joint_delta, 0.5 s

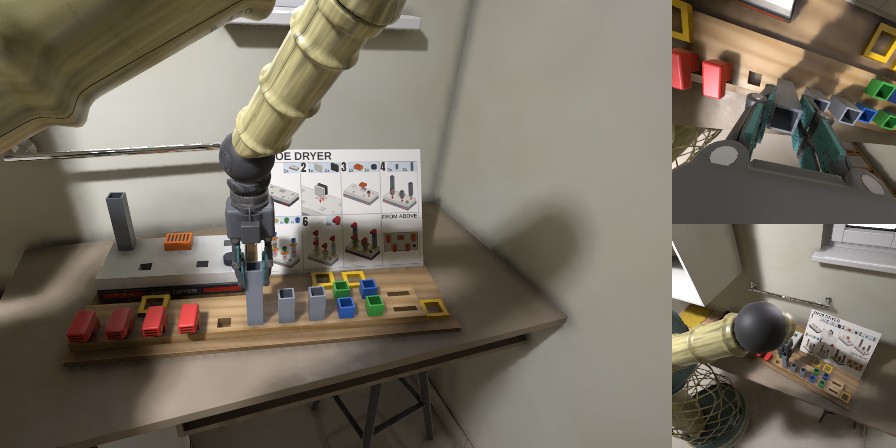R joints 128 36 24 121 -79 -41 33, 618 -244 156, 1 0 -100, 48 -88 0, 31. Torso joints 713. Camera 72 -561 633, 83 24 -51, 32 -95 6

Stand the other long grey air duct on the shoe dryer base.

R538516516508538462473492
